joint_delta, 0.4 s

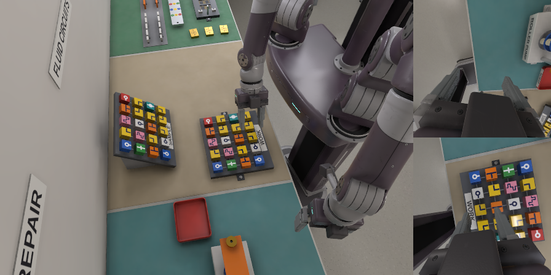R joints -32 -13 69 110 102 19 -148, 261 19 85, 9 42 -90, 98 -18 1, 52. L joints 46 14 10 127 0 30 19, 266 401 167, -1 -1 -100, 91 -42 0, 94. Torso joints 756. Base. Camera 572 498 868, -17 -52 -84, -94 34 -2

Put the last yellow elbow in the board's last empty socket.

R593684026774140465764542 B500500500
